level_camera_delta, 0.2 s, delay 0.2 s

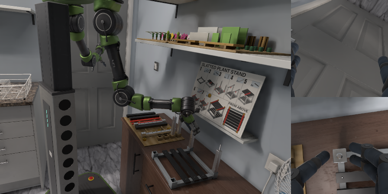R 329 517 980, 49 86 15, 35 -3 -94, 32, tips 0 -25 145, 12 24 146, -12 24 146. L -469 360 1947, 1 88 48, -74 33 -59, 126, tips 0 75 145, 12 -74 147, -12 -74 147. Base. Camera 1471, 3 32 95, 100 -8 0

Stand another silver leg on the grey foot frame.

R493487498500500500499t500500501i500500500m500499500 L500500500 B500500500
